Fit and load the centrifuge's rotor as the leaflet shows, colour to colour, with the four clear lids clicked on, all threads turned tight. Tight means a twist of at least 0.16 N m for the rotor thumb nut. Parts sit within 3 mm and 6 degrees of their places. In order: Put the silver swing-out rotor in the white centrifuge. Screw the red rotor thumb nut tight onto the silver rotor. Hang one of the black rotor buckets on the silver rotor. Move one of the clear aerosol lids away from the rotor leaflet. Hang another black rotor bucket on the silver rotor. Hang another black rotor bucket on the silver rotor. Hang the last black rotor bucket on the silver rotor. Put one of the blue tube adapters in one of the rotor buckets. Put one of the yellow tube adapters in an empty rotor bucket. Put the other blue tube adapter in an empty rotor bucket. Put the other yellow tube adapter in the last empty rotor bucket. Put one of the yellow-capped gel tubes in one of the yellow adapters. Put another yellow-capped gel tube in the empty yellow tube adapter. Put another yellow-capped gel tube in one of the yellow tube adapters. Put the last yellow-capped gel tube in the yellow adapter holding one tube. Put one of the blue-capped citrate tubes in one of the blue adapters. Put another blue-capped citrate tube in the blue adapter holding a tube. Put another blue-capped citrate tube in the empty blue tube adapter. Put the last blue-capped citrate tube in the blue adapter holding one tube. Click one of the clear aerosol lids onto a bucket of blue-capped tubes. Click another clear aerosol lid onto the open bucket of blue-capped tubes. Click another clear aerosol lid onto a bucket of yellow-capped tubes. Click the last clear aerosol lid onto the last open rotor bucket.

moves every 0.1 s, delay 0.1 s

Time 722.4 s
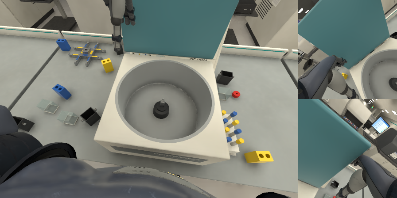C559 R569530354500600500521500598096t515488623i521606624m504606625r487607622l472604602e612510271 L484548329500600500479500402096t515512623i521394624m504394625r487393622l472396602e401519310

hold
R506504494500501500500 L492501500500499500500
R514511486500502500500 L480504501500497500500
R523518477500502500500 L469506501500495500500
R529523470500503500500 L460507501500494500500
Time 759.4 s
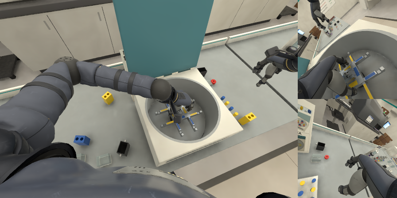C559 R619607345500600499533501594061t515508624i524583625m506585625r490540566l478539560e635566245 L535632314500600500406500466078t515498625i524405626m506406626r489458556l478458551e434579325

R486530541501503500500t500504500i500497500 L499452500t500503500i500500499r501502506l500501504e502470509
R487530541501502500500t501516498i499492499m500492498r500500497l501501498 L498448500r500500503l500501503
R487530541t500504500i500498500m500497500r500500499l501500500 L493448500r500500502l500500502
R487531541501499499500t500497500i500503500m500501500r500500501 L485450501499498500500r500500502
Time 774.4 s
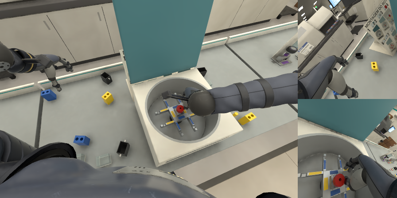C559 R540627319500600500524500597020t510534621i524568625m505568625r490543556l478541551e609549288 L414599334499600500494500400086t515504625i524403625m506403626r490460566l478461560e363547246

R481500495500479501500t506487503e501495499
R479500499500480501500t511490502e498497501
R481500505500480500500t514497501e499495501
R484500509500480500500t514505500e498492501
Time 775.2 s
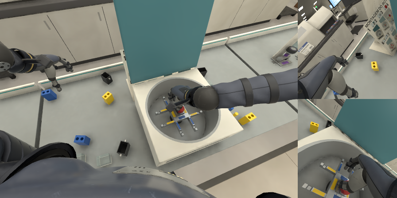C559 R530627322499600500465500594034t525519624i524568625m505568625r490543556l478541551e611544287 L415599334499600500494500400086t515504625i524403625m506403626r490460566l478461560e364547246

R508500507500480500500t492509499
R512501503500479500500t490503499e511489488
R513501497500480500500t490497500e513495486
R511502491500480501500t490492501e512498487
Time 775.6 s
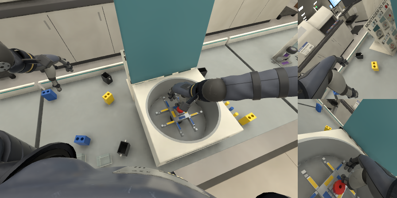C559 R532627323500600500439500579017t521536621i524568625m505568625r490543556l478541551e614538283 L415599334499600500494500400086t515504625i524403625m506403626r490460566l478461560e364547246

R507502485500480501500t492488502e510498489
R503502482500480500500t496485503e507497492
R497501481500479500500t500485503e500495498
R493501481500479500500t505488503e495492503
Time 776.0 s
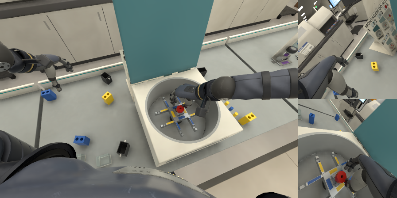C559 R534627318500600500419500558026t507528622i524568625m505568625r490543556l478541551e617537279 L414599334499600500494500400086t515504625i524403625m506403626r490460566l478461560e363546246

R489500484500480500500t509494502e493494506
R486500488500481501500t511500501e494501507
R485500493499480501500t511506501e496514507
R484500497500480500500t508511500e499523506
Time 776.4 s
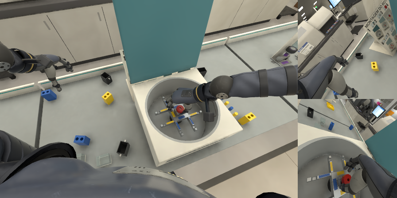C559 R530628313500600500405500532042t513512625i524568625m505568625r490543556l478541551e615535281 L414599334499600500494500400086t515504625i524403625m506403626r490460566l478461560e364547246

R486500502500480501500t504515499e497525507
R489499506500479501500t499516498
R494499508500479501500t496513498
R499499510501480501500t491510498
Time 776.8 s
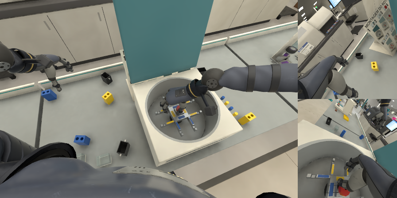C558 R526628314500600499400500503029t526525624i524568625m505568625r490543556l478541551e614544284 L415599334499600500494500400086t515504625i524403625m506403626r490460566l478461560e364547246

R506501509500480500500
R510502506500479500500t491497500
R513502502500479501500t492492502
R516501498500480500500t494488503e500506500
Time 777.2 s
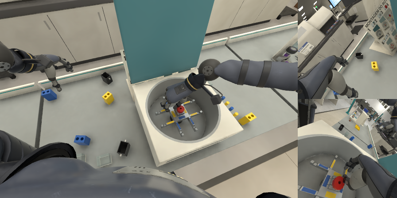C559 R528627316500600500404500473016t515538621i524568625m505568625r490543556l478541551e613552286 L415599334499600500494500400086t515504625i524403625m506403626r490460566l478461560e364547246

R517502493500480500500t498485503e500502500
R515502489499481500500t503484503
R510501490499488500500t508487503
Rt512493502
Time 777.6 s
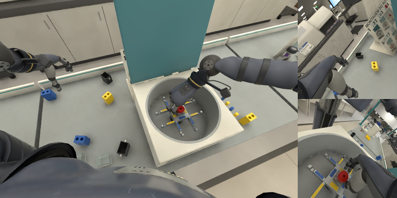C559 R533627314500600500414500448032t505522623i524568625m505568625r490543556l478541551e612553286 L415599334499600500494500400086t515504625i524403625m506403626r490460566l478461560e364547245

Rt511499501
Rt510503500
Rt508506500
Rt506508499
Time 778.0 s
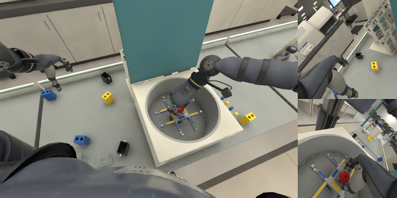C559 R533627313500600500415500447037t516516625i524568625m505568625r490543556l478541551e612553286 L415599334499600500494500400086t515504625i524403625m506403626r490460566l478461560e364547246

Rt504510499
Rt503511499
Rt502511498
Rt501512498
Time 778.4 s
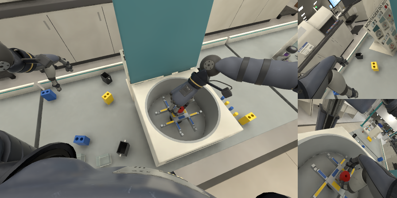C559 R534627314500600500415500447035t518518625i524568625m505568625r490543556l478541551e612553286 L414598334499600500494500400086t515504625i524403625m506403626r490460566l478461560e363547246

Rt501513498
R499500492t500514498
R499500486t500515497
R495500483t501516497
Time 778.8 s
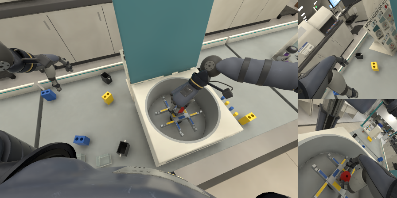C559 R534628312500600500415500447034t517519625i524568625m505568625r490543556l478541551e612553285 L414599334499600500494500400086t515504625i524403625m506403626r490460566l478461560e363547246

R490500485t500517497
R485499491t498517497
R483499497t495511497
R485500504t495505498e489497510
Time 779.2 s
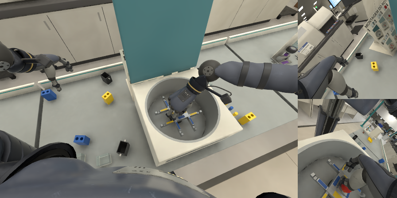C559 R530627308500600499415500447018t520536622i524568625m505568625r490543556l478541551e612554286 L415598334499600500494500400086t515504625i524403625m506403626r490460566l478461560e364547246

R488501509t494500499e487499511
R494500512t498492502i500501500r500499502l500499501
R500500513t498488503
R506500512t499487503l500500501
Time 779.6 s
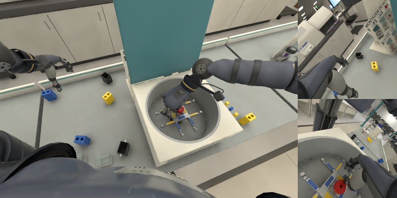C559 R527628311500600499415499447018t515536621i524569625m505568625r490542557l478541551e609554289 L415599334499600500494500400086t515504625i524403625m506403626r490460566l478461560e364547246

R511501511t500485503r500500501l500500501
R516502506t501483503
R518502500t503483503
R516502492t506487502
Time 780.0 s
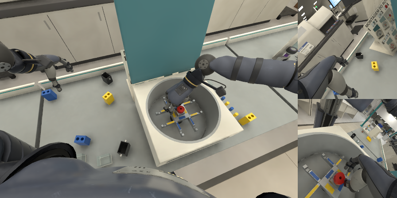C559 R531628315500600500415500447028t509526623i524569625m505568625r490542558l478541552e610555288 L415599334500600500494500400086t515504625i524403625m506403626r490460566l478461560e364547246

R512501486t508493502
R505500484t508499501
R498500484t507504500e505494496
R492500487t503506500e499496501
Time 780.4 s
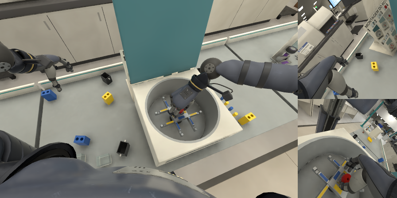C559 R534628310500600500415500447040t517514625i524569625m505568625r490542558l478541553e613555285 L414599334499600500494500400086t515504625i524403625m506403626r490460566l478461560e363546246

R488500490t502509499
R484500494t499512499
R480500499t497513498
R481499510t494511498
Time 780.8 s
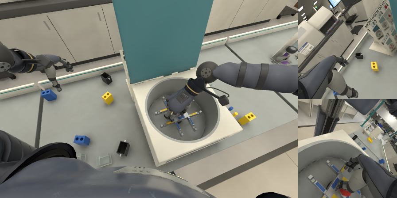C559 R528628306500600499415499447034t523520625i524569625m505568625r490542558l478541553e612554286 L414599334499600500494500400086t515504625i524403625m506403626r490460566l478461560e363547246

R487500521t492507499
R498501526t492502500e490501508
R509501524t496498500r500499502l501500502
R518499516t499496501m501501501l500500503
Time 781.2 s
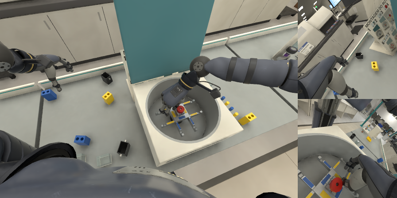C559 R526628314500600499415500447025t515529623i524569625m505568625r490542558l478541553e607554290 L415599334499600500494500400086t515504625i524403625m506403626r490460566l478461560e364546246

R522499507t501495501l500500503
R521500497r500500502l500500503
R517500489
R510500490r500500502
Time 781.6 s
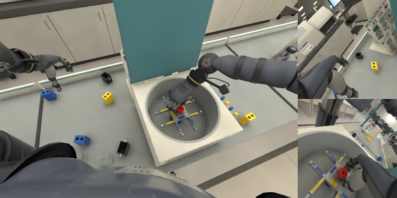C559 R534628316500600499415499447030t515525624i524569625m506569626r490541561l478540557e610555287 L415599334499600500494500400086t515504625i524403625m506403626r490460566l478461560e364547246

Rr500500502l500500501
R500500499r500500502
Rr500500502
Ri500498500m500496499r500499503l501499502
R500500500500502500500i500496500m500494499
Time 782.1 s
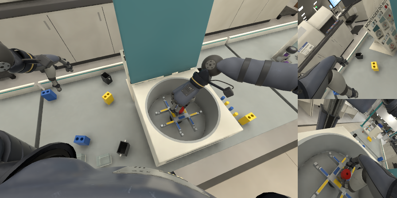C559 R536628315500600499415499447031t515523624i524570625m506569626r490541564l478540558e613555285 L415599334499600500494500400086t515504625i524403625m506403626r490460566l478461560e364547246

R500500500500505500500m500495500e502497498
R501500500500509500500i500496500m500501500e505495496 Le500499500
R501500500500513500500t501508499i500499500m500497499r500500499
R501500500500522500500t502516497i499495499m500493497r500500497l500500497
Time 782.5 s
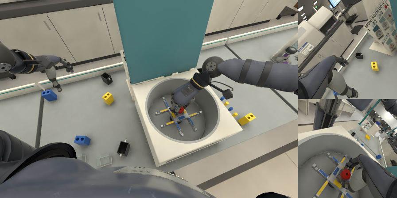C559 R536629315500600499411499453029t515523624i524567625m506567626r490540566l479539560e614554284 L415599334499600500494500400086t515504625i524403625m506403626r490460566l478461560e364546246

R501500501500532500500t502519495i499493498m499490497
R501500500501537500500t501514496i499494498m499492497r500500497l501500497e513484484
R500500500501536500500i499493498r500500497l501501498
R500499501500526500500t501515496i499492498m500490496r500500497l501501498
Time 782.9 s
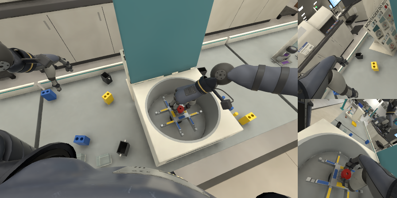C559 R536628315500600500400500495025t515527624i524567625m506567626r490540563l479539557e620549278 L414598334499600500494500400086t515504625i524403625m506403626r490460566l478461560e364546246

R500500501500497500500t503518495i498492498m500489496r500500497l500500498
Rt505518495r500500497l500500498
Rl500500498
Rr500501498l500501498
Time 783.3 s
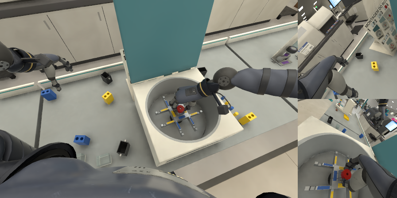C559 R536628314500600500400500506025t515526624i524566625m506566625r491540560l479540554e621548276 L415598334499600500494500400086t515504625i524403625m506403626r490460566l478461560e364546246

hold
Rt502519494i499492497r499501498l500501499
R500500500500505500500
R500499500500511500500
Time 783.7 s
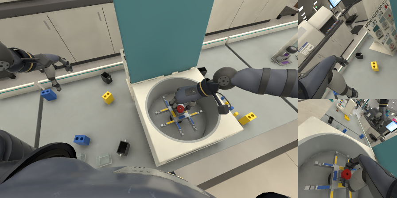C559 R536628314500600500400500505025t515526624i523566625m506567625r490541557l479541552e621548277 L415598334499600500494500400086t515504625i524403625m506403626r490460566l478461560e364546246

R501499501500514500500r500502499l500501499
R501499501500515500500
R501498501500515500500e500492498
R500498502500515500500t506518495m499488495
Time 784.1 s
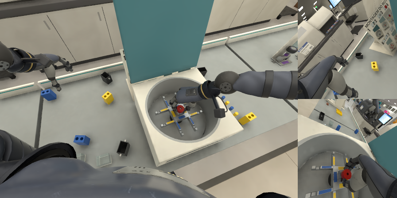C559 R536628314500600500403500524025t512527624i524566624m507568625r490542556l478542551e621544276 L415598334499600500494500400086t515504625i524403625m506403626r490460566l478461560e364546246

R501498502500510500500
hold
Rt508519495m499487495
hold
